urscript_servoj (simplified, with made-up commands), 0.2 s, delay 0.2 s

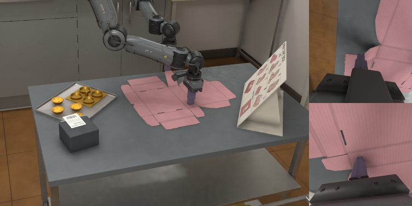R joints 13 -5 -28 67 -7 -80 -16, 448 -28 15, 1 0 -100, -79 62 -1, 0. L joints -15 15 -44 112 47 -91 51, 249 115 70, -1 0 -100, 79 -61 -1, 0. Torso joints 593. Base. Camera 1051 -1632 1006, -38 77 -51, 88 47 6
right: servoj([0.2235, -0.0897, -0.4866, 1.1669, -0.1300, -1.3971, -0.2829])
right: rq_move(255)
left: servoj([-0.2607, 0.2705, -0.7647, 1.9471, 0.8253, -1.5879, 0.8882])
left: rq_move(255)
set_torso([0.593])
set_base([0.000, 0.000, 0.0000])

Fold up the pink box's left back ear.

right: servoj([0.2181, -0.0915, -0.4851, 1.1486, -0.1303, -1.3771, -0.2829])
right: rq_move(254)
left: servoj([-0.1607, 0.1815, -0.7688, 1.8335, 0.7979, -1.5984, 0.8959])
set_torso([0.592])
set_base([0.000, 0.000, -0.0001])
